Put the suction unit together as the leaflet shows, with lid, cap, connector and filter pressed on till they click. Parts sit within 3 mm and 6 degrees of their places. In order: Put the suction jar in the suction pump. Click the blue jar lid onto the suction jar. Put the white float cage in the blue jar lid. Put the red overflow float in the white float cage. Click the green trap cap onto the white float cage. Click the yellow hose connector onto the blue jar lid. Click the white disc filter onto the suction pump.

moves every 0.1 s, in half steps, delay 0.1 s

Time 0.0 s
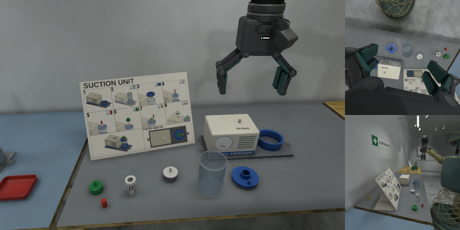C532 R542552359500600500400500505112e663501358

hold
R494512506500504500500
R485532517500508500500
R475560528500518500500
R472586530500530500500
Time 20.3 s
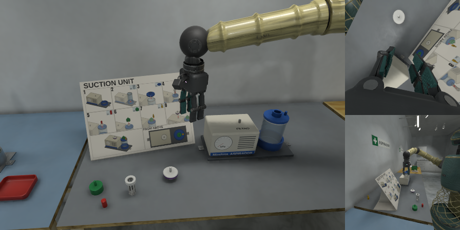C532 R515595408500600500450500587048e633517391

B500500565
B500500557
B500500548
R503500501 B500500537
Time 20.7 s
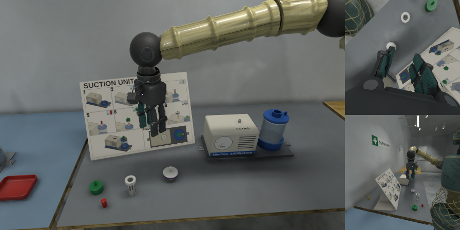C532 R481595386500600500433500574048e602517395

B500500525
R504498502 B500500513
R504498502
hold
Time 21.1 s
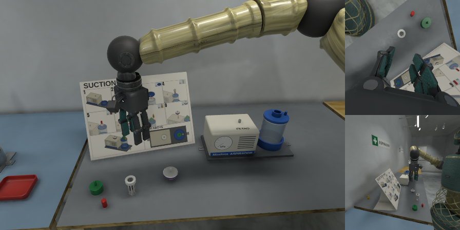C532 R472595379500600501428500569048e590517395

hold
hold
R492512484500510500504
R485528469500526500500
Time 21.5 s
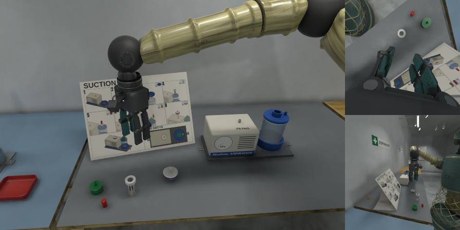C532 R472595379500600500429500570048e590517396

R480552458500548500500
R478572455500568500500
R483586459500576500500
R486588466500572500500
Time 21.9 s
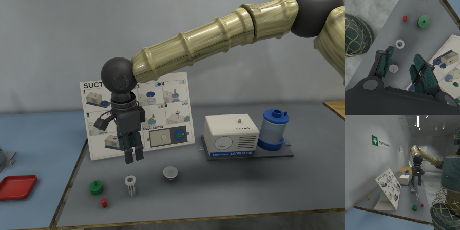C532 R468608370500600500462500592052e583516393

R492572479500550500500
R495550489500526500500
R496524493
R498508497500502500500
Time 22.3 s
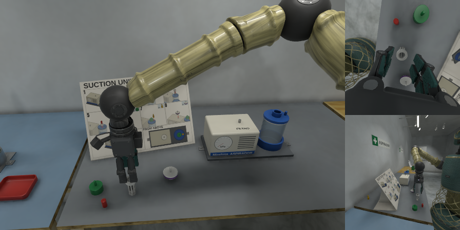C532 R466622366501600500492500600052e576518390

hold
hold
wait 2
R502512499500500500496
R504526500
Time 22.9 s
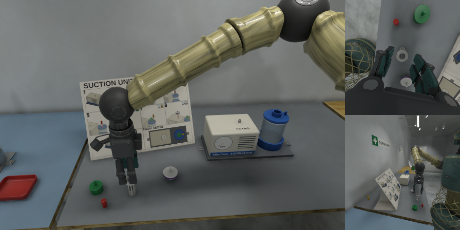C532 R466622366501600500492500600052e575519390

R503534501
R502530499
R502518499
hold
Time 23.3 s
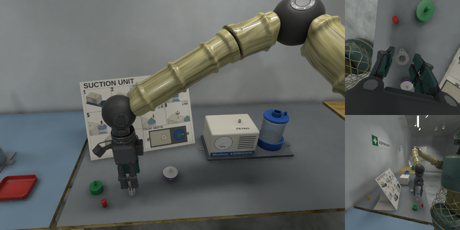C532 R466627366501600500493500600048e574521391

hold
R499498498500500500477
hold
hold
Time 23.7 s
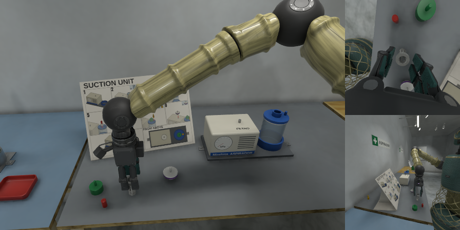C532 R467629366501600500493500600043e574522391

hold
hold
R500500500500500500494
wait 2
R503476501
R509452504
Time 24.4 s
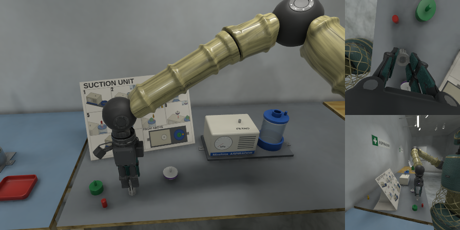C532 R466629366501600500493500600030e574522391

R532432513
R558428525
R579430535
R588438539
